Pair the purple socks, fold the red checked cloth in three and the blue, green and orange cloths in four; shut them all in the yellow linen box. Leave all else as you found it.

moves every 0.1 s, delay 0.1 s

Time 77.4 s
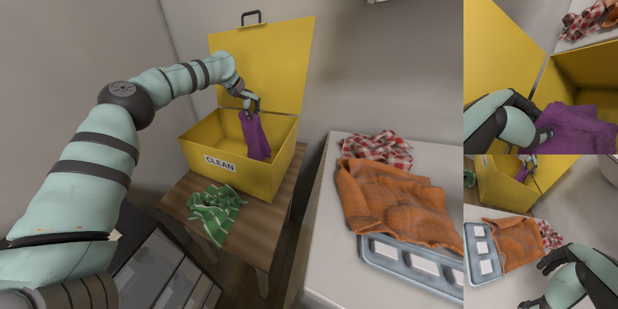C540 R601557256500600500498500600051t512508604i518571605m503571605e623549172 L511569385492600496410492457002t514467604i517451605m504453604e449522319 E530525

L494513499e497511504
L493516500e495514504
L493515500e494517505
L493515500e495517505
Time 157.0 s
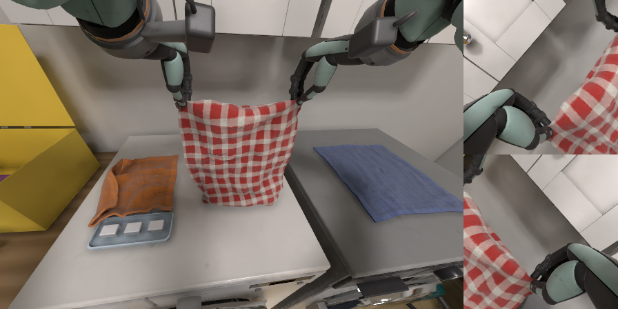C539 R535524322492597525472474592000t513537602i518548604m503547603e606529283 L483524315501597526495526404000t513465603i518454605m503454604e411493252 E492522

R497516513502500500500 L497516513502500499500
R497515513502500501500 L497515514502500500500
R497515513502500501500 L498515513503500500500
R498515513503500501500 L498515513503500500500
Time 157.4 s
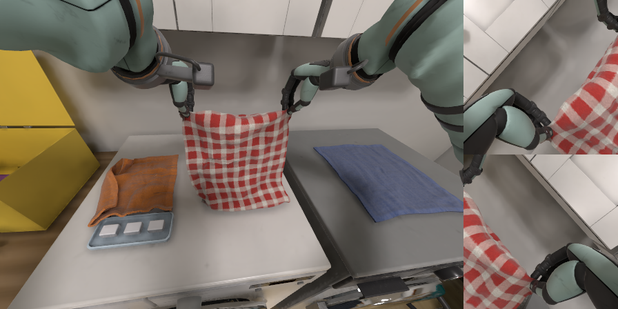C540 R534532328491596527472471592000t513537602i518548604m503547603e606536285 L482532321501596529495529404000t513465603i518454605m503454604e411497256 E492522

R498515514 L498516514502500500500
R497516516 L497517516
R497517517501500500500 L497517517501500500500
R497517517502500500500e492524506 L497517517502500500500
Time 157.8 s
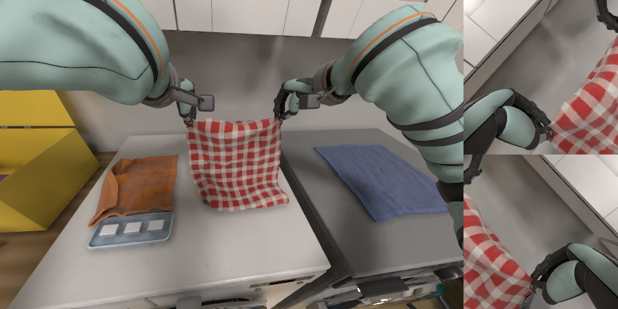C540 R533540335491595529472469591000t513537602i518548604m503547603e605544287 L481540328501595531495531405000t513465603i518454605m503454604e411501261 E492522

R497516516 L497517516
R497516516502500500500 L497517516502500500500
R497517516 L497517516
R497517516502500501500 L497516517
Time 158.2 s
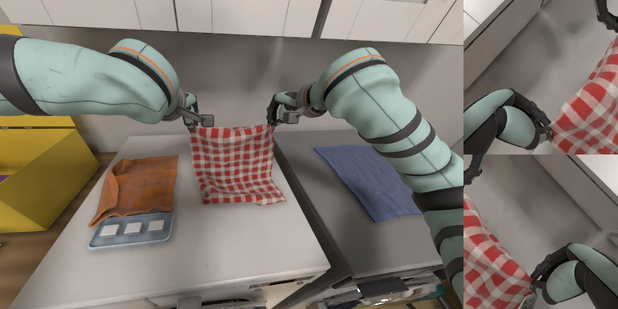C539 R532548343491594531472467590000t513537602i518548604m503547603e603553289 L480548337501594533495533406000t513465603i518454605m503454604e411507266 E492522

R497515515 L498515516501500499500
R498513515 L498513514502500499500
R498512514501500500500 L497513514502500500500
R497513513 L497513514
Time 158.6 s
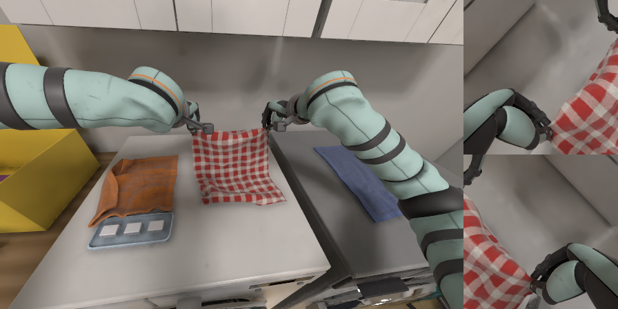C539 R531555351490594533473466590000t513537602i518548604m503547603e601560290 L479555344502594534496535406000t513465603i518454605m503454604e412513270 E492522

R497513514502500500500 L497513514501500500500
R498513514 L497513514
R498513514 L498513514502500500500
R497512514501500501500 L498512514
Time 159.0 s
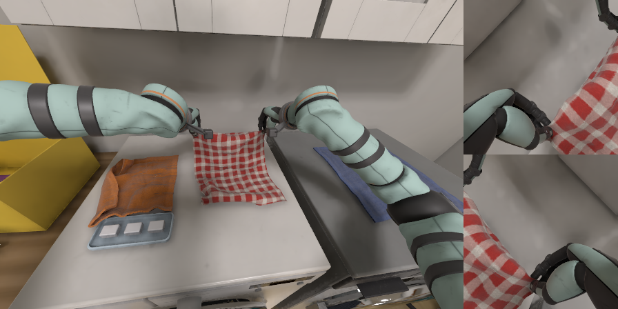C539 R530562358490593534472464589000t513537602i518548604m503547603e599565290 L478562351501594535495535407000t513465603i518454605m503454604e413518273 E492522

R498512514 L497513514
R498513513501500500500 L498513514
R497513514 L498513514501500499500e508511508
R497512515501500500500 L497512515
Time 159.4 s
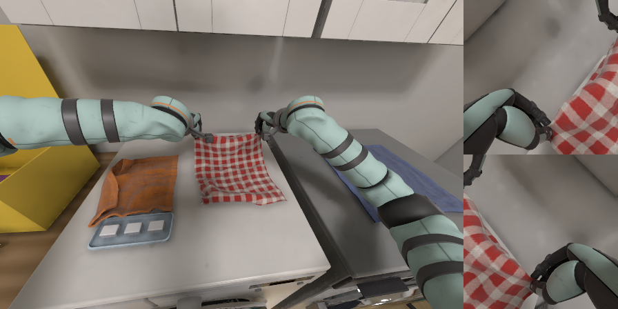C540 R530569364489593535473464589000t513537602i518548604m503547603e596569290 L477568358501593536496536407000t513465603i518454605m503454604e415523276 E492522

R497511515 L497512515501500500500
R498512515 L497512515
R497512515 L498512515
R498512515 L498512515
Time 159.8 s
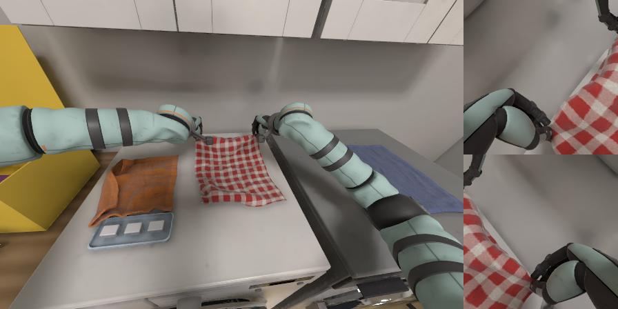C539 R529575372489593535473463589000t513537602i518548604m503547603e593572291 L476575365501593537496537407000t513465603i518454605m503454604e418528279 E492522

R497512515 L497513515
R498511516 L497512515
R497510516 L497511516
R497510517 L497509517
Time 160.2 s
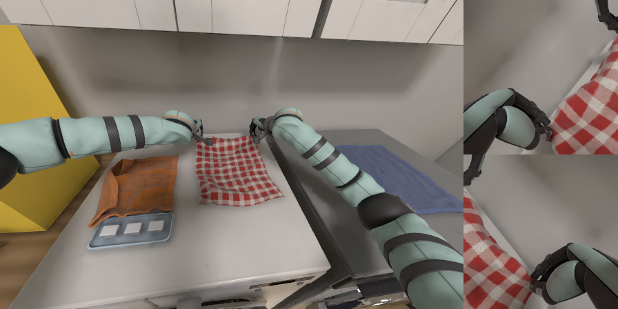C539 R528581379489593535473463589000t513537602i518548604m503547603e588573293 L475581373502593537496537407000t513465603i518454605m503454604e421533282 E492522

R497510518 L497509518
R498508516 L498509516
R498504509 L499505509
hold
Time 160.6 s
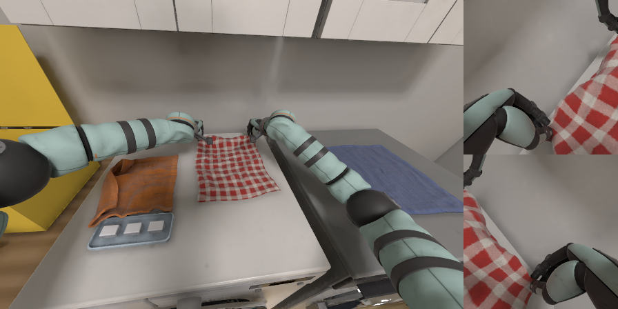C540 R527586387489593535473463589000t513537602i518548604m503547603e583573294 L475586381502593537495537407000t513465603i518454605m503454604e427539284 E492522

L499497498
hold
hold
hold
R501493495502500500500 L500494493501500500500
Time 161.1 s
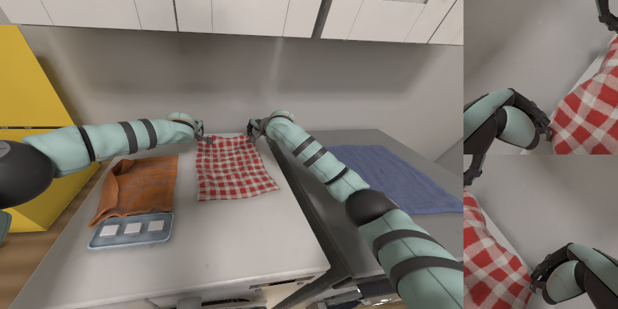C539 R527586387489593535473463589000t513537602i518548604m503547603e582573295 L474586381502593537496537407000t513465603i518454605m503454604e428539284 E492522

R502488490503500501500 L500488488502500500500e493492497
R502486488503500501500 L501486486503500500500e493491497
R502487488502500501500 L501487486503500500500
R501490487502500501500 L501491486
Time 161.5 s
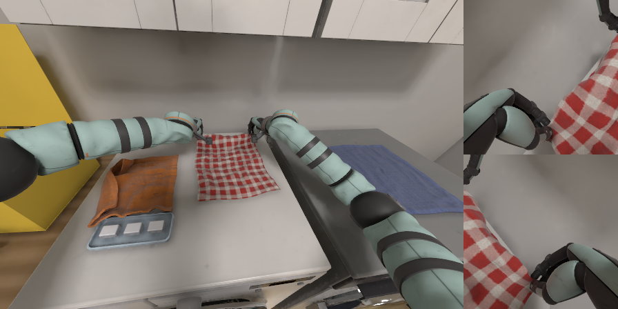C540 R527582384488592539473460587000t513537602i518548604m503547603e585574293 L475582377501592540496540408000t513465603i518454605m503454604e424536283 E492522

R501494486 L501495486501500499500
R501496486501500500500 L501495486502500499500
R502496486501500500500 L501496485
R502496485501500501500 L501496485501500500500
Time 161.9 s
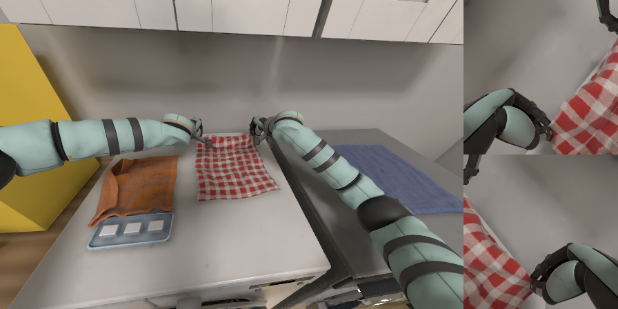C540 R528579379488590541473457587000t513537602i518548604m503547603e589575292 L475579372502590543496543410000t513465603i518454605m503454604e420534281 E492522

R501496485502500501500 L502496486501500500500
R501498485 L501498485502500500500
R502500485501500500500 L501501484
R502501484501500500500 L501502484501500500500e496499498
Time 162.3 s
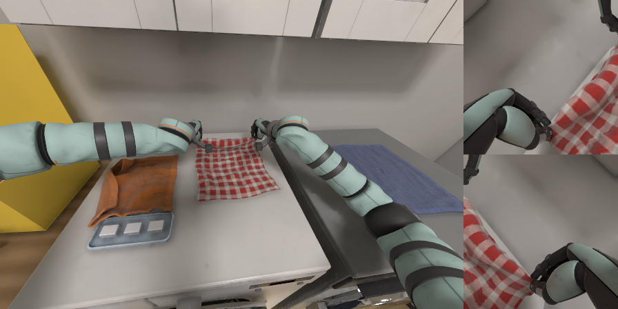C540 R529579373487589543474455585000t513537602i518548604m503547603e593577289 L476579366502589545496545411000t513465603i518454605m503454604e416533280 E492522

R502501484 L502501484501500500500
R502502484501500500500 L502501484501500500500
R503505484502500501500 L503503485501500500500
R503498499500500501500 L504498501500500500500
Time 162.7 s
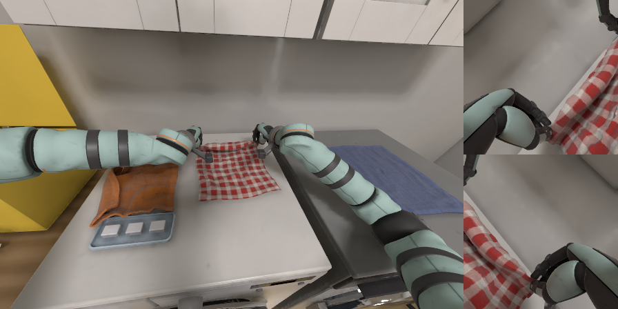C539 R530579368487589544474454585000t513537602i518548604m503547603e598579286 L477580360503589546496547412000t513464603i518454605m503454604e415533279 E492522

hold
R503500500500500500500
hold
hold
